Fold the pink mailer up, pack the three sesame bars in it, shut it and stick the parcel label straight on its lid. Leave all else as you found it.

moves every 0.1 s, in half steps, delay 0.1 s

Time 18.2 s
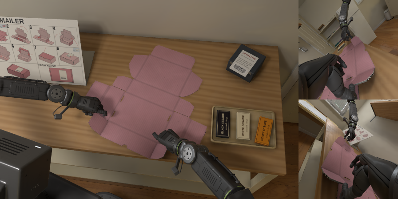C563 R494773340481596519431473567028t511512590i513568591m505537562r492533556l482532550e550703259 L434773370527596497405528514028t512489590i513432591m505464562r492467556l483467550e338699364

R435474524513518515500 L556476468497480481500
R437484525512522512500t504500500e479400618 L560488467498476484500t502500500
R443500525508526508500e468420623 L560502467498474490500
R454518526502530501500t504497501e464460608 L555520469499472497500t502503501
R458534525495532496500e460490601 L551534474501472503500t501505501
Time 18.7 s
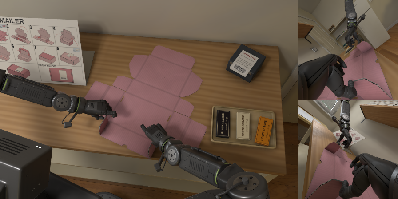C563 R482771346477593529445463575025t515514590i513568591m505537562r492533556l482532550e546688279 L446771364536593500407536498025t514485590i513432591m505464562r492467556l483467550e352692371

R464544522494530493500t501496501e461512590 L544540480502472505500t501504501
R468548519494530493500e460522583 L535544485501472507500t500503500
R474548515494528493500t499498500e463528569 L527548488499472506500
R480548511493528495500e466534557 L520548494499472506500
R488544508495524498500t498499500e471530546 L513544495499476506500
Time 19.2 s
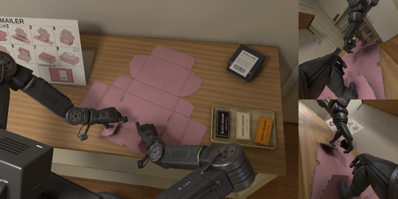C563 R476779350486595528459469586029t515510591i513568591m505537562r492533556l482532550e539691293 L453779362532595506407532481029t514489591i513432591m505464562r492467556l483467550e368691375

R492538503496518498500e474524539 L508538497500482504500
R496528500t498500500e481516529 L503528497t499501500
R498520499e488512517 L501520498501494503500e504522500
Re496510505
R499510502
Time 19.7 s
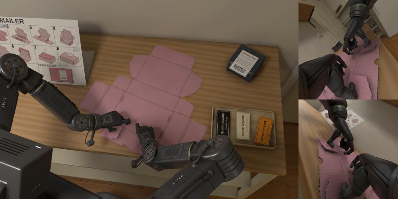C563 R475785350490596527468471590028t512511590i513568591m505537562r492533556l482532550e535695301 L454785361527596510409529471027t512488590i513432591m505464562r492467556l483467550e376696376

R502496501502496501500t500499500 L499498502501506498500
R503474499504488502500 L497476501501514494500e464498497
R510450491507478503500 L486452503501524492500t501503500e435478494
R520428480509466504500 L472428505500534489500t500502500
R539420471511458505500 L452422514501542487500
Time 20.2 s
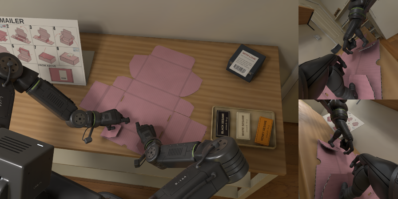C563 R476781350487595528461469587029t513511591i513568591m505537562r492533556l482532550e536692298 L454781362530595507407531479029t513490591i513432591m505464562r492467556l483467550e371695375

R562424468508452506500 L436426531500546489500t500501500
R589438476503456503500 L424438559500544496500t500499500
R624456491495466496500 L415454594502534505500
R647474514490478489500e522578379 L426470620501522513500
R642492545489484486500e503548469 L454490635501508518500t500499500
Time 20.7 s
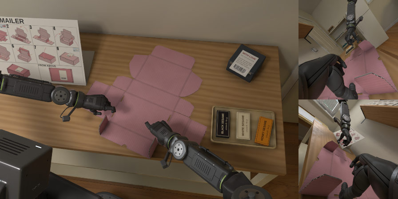C563 R492767347477594526438466571029t512511591i513568591m505537562r492533556l482532550e549695268 L441768372534594498406534507029t513490591i513432591m505464562r492467556l483467550e343697367

R618508575488488488500 L492506638501498518500
R597522603488490488500 L522524640501490518500
R586532618487490485500 L539532639501486518500e604514546
R579540624487490485500 L548540639503484519500e621520542
R568552615489492486500 L547550623504486517500e625532533
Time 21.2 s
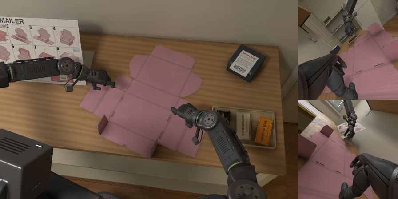C563 R516771364484598514429479567029t512511591i513568591m505537562r492533556l482532550e548704273 L440771402522598498402522504029t513489591i513432591m505464562r492467556l483467550e349702369

R544574585492496488500 L540572589503488512500e612554518
R521580551497498492500 L527580549503492508500e582562503
R504558521 L514558517
L505528502
hold
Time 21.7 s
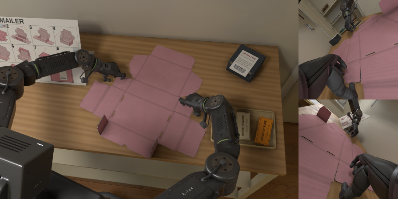C563 R524785378488599509426486565029t512511591i513568591m505537562r492533556l482532550e536714294 L447784417515599500401515498029t513489591i513432591m505464562r492467556l483467550e368712373

R498500499
hold
hold
R496512498 L502510496499500502500
R495522496501502498500 L504520495
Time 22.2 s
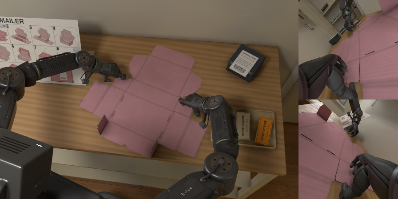C563 R524785379489599509426486565029t512511591i513568591m505537562r492533556l482532550e536714295 L447785417514599501401514498029t513489591i513432591m505464562r492467556l483467550e369712373

R495524498 L505522493
R494518499 L506516496
R488510501 L510510493
R483502504 L513502490
R485494504t501500500 L510494491501500498500
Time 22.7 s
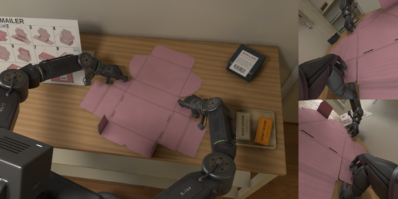C563 R523789379490599510426486566029t512511590i513568591m505537562r492533556l482532550e535717295 L448789417514599500401514498028t513489591i513432591m505464562r492467556l483467550e371715373

R491484505503502503500 L509484495500502496500
R494472504504502506500 L507474499501502494500
R492460503506504507500t501502499 L508462497500502491500
R487452505508504508500t502503499 L513454495500500489500
R483448510509504510500e507500488 L518448493499500487500t502497498
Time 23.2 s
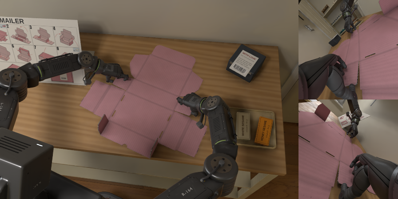C563 R522785380488599512428483567031t512509591i513568591m505537562r492533556l482532550e536716294 L450785416517599500401517499030t511491592i513432591m505464562r492467556l483467550e370714373

R476446516510504511500t502504499 L527446488500502485500
R468448519511504514500 L536448487499502482500
R461454524511508514500t501505498 L546452485499500482500t503496498
R455462528511510514500 L553462484499496482500
R450472535514516513500t500503499 L558472482499492482500
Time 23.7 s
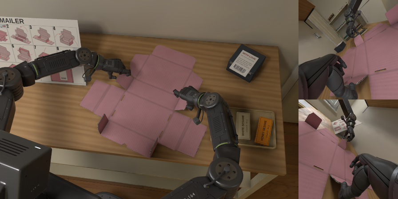C563 R516773383481596519432473568028t514512590i513568591m505537562r492533556l482532550e538714291 L456773414527596500404527500028t513488590i513432591m505464562r492467556l483467550e368712373

R451478537514522513500t499500500 L560478483501486483500t500501500
R448488534510526507500t499498501 L558486477501482487500
R447502531505528502500t499497501e489486526 L557500475502482495500t499503501
R449520528500528500500e483484534 L554520476500482500500
R455534528496528498500 L548536480500480504500
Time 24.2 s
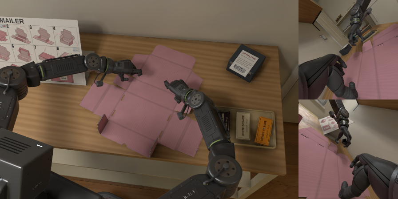C563 R506771392480594529446465576028t513512590i513568591m505537562r492533556l482532550e537714293 L469771411535594504407535490028t514488590i513432591m505464562r492467556l483467550e371712373

R464542523495528496500 L542542483499480506500
R470544519495528496500 L535544485499480506500
R477544514495528496500 L525544487499482506500
R483544510495526496500 L517544490499484506500
R491538505495520496500 L509538495499486506500
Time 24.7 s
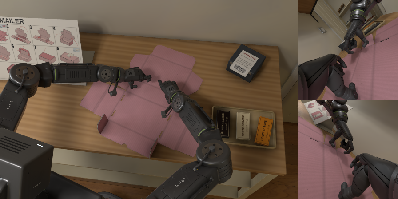C563 R499781397487595529462469587029t513511591i513568591m505537562r492533556l482532550e532709302 L477781408530595507408531477029t513489591i513432591m505464562r492467556l483467550e382709374

R498532504497514497500 L505532498500490504500
R500522500 L501522498
R498514499 L502514496
L499506497
R497496497 L499498497
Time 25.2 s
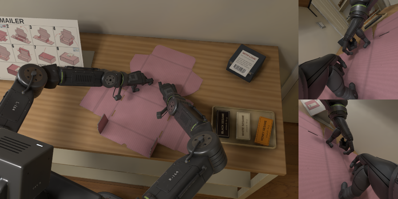C563 R499787398491596528468471590029t513511591i513568591m505537562r492533556l482532550e527707308 L478787408528596508409529472029t513489591i513432591m505464562r492467556l483467550e388710373

R500476496502492501500 L495476498501506498500
R501454492504482502500 L491454500502512496500
R514434484507472503500 L479432504503520493500
R528422471509464504500e548548425 L465424506502528490500
R557422449508458506500e551546413 L443428510500540489500e425542491
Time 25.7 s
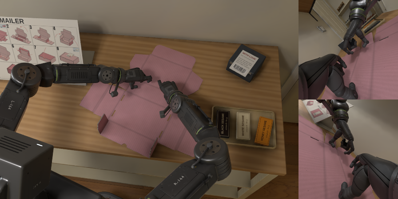C563 R500778396486595529457468585029t513511591i513568591m505537562r492533556l482532550e533710300 L476778408531595507407532481029t513489591i513432591m505464562r492467556l483467550e380710374

R581426429505460504500 L424438515500550489500e433542488
R603442405500476500500 L398450519500538496500e426518490
R612458389492496494500 L380460520498516504500
R606482378486510492500 L368470519500496511500
R593504372484516491500 L364482512498488514500
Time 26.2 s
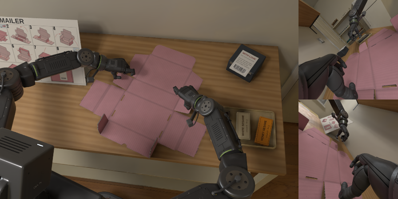C563 R518767380483595526445469577029t513511591i513568591m505537562r492533556l482532550e543710283 L458768412533594500406533500029t513489591i513432591m505464562r492467556l483467550e366713373

R575534363482516490500 L365502500499486517500e406466476
R558558362484516493500 L366522487496486518500e412472472
R539584386485512494500 L370544474496486518500e413480464
R523596418489508495500 L375560465497486516500e424492465
R510574456493504497500 L403578468499490513500
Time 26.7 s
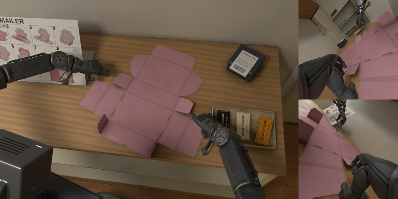C563 R532777353491598518453480586029t513511591i513568591m505537562r492533556l482532550e549706261 L430771411522598503403522490029t513489591i513432591m505464562r492467556l483467550e346706367

L438588477499492508500
L469568486498496505500
hold
hold
hold
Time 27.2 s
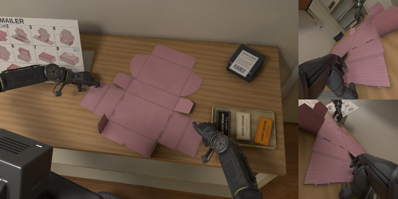C563 R533785350492599515453483587029t513511591i513568591m505537562r492533556l482532550e549709259 L419785407517599502403517485029t513489591i513432591m505464562r492467556l483467550e339710363

hold
hold
hold
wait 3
R487486536502484501500 L536486518501496498500
R477474573503466503500 L573476538502490495500
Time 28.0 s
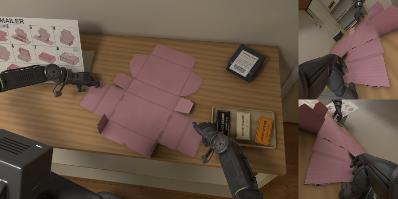C563 R533785350492599515453483587029t513511591i513568591m505537562r492533556l482532550e549709259 L419784407517599502403517485029t513489591i513432591m505464562r492467556l483467550e339710363

R469468606505454504500 L605472555502486495500
R468474619505456504500e460528631 L615478561502486495500e600500541
R467490616505468502500 L614494554502490496500e612510538
R469506606 L606508546502494496500
R473524576 L579524528
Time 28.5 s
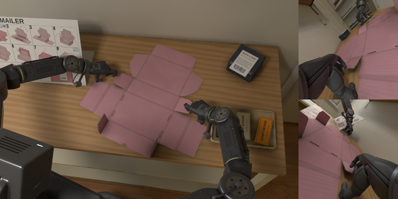C563 R527781372485598514432479570029t513511591i513568591m505537562r492533556l482532550e543714280 L441781419520598504405520478029t513489591i513432591m505464562r492467556l483467550e355710370

R476532546 L552532510
R471526527 L539526491
R463512519 L537512479
R464486517505502504500 L536484478503500493500
R470464513509502508500 L531458483506500487500
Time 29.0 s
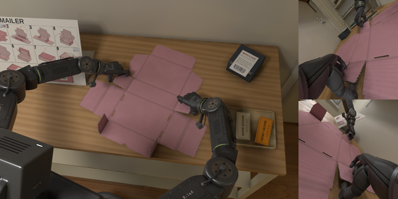C563 R521785382485598515431479569029t513511591i513568591m505537562r492533556l482532550e535719293 L452786420520598505405521477029t513489591i513432591m505464562r492467556l483467550e368716372

R473452512511500509500 L528446486505500485500
R472450514511500509500 L529446484504500486500
R469456517511506509500e504490506 L532456481504498486500
R464462522510512511500 L537462479504498486500t500499500
R461470524510518511500 L542470479504498486500
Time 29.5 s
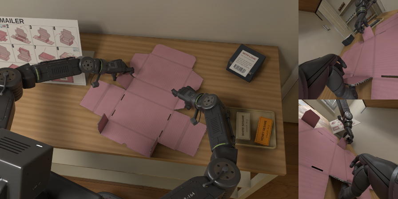C563 R514776386479595523434469569029t513511591i513568591m505537562r492533556l482532550e537718292 L459776417530595508408531477029t513490591i513432591m505464562r492467556l483467550e367713373

R458476525509522508500 L545476476503498488500
R458486527507524505500 L548488475e534488506
R455496528502524501500 L549498473501498498500t500499499e546478509
R456510526496526498500 L548508475498496504500e557476510
R456518526495526496500 L545518476499496506500e560480507
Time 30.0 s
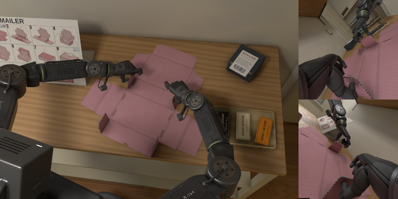C563 R506773392479593530447464577029t513511591i513568591m505537562r492533556l482532550e537716292 L469773412535593510410536477028t512489591i513432591m505464562r492467556l483467550e371710374

R462528523493526495500t500501499 L540526478499496508500e560490502
R467534521495526496500 L535534480t501501500e557500499
R476540516495526498500 L527538483498498505500e550510496
R484540511495526498500 L518542488499498506500e542518494
R492536508495520496500 L510538491499498506500e529524493
